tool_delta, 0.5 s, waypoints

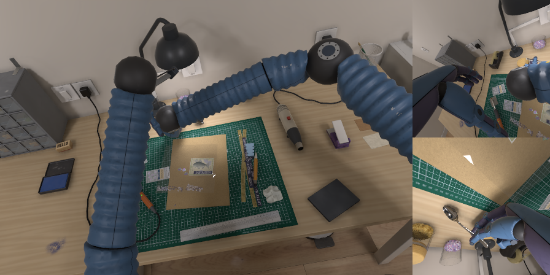R -233 769 756, 5 33 94, -39 88 -29, 0, tips 15 32 144, 23 47 142, 6 46 142, -10 35 58. L -268 541 518, 0 100 0, 78 0 -62, 116, tips 15 27 139, 23 -111 142, 6 -111 142, -11 -112 137. Camera 1574, -13 77 63, 99 16 0

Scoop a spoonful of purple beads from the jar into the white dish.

R481479486498477484500t501511499i499494497m500495497r500500500 L500500500500500500500
